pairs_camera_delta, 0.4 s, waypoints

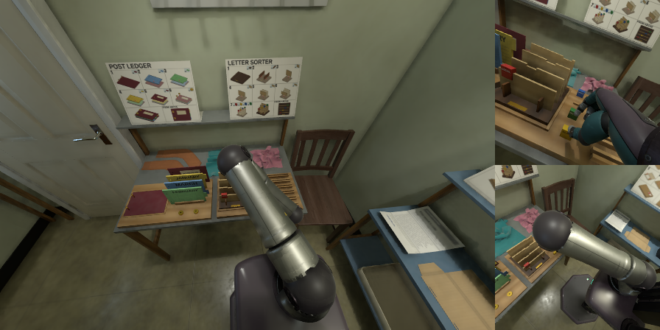R 82 183 874, -37 44 82, -10 -90 43, 11, tips 15 28 125, 15 65 126, 6 43 74, -10 41 66, -21 39 60. Base. Camera 868, 0 -67 -75

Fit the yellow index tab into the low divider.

position x=+1 y=+27 z=+30 rotation rx=+0.4 ry=+0.1 rz=+0.0 grip=-1 thumb thumb_x=+0 thumb_y=+0 thumb_z=+0 index index_x=+0 index_y=+0 index_z=+0 middle middle_x=+0 middle_y=+0 middle_z=+0 ring ring_x=+0 ring_y=+0 ring_z=+0 little little_x=+0 little_y=+0 little_z=+0 | base forward=+0 left=+0 turn_left=+0.0
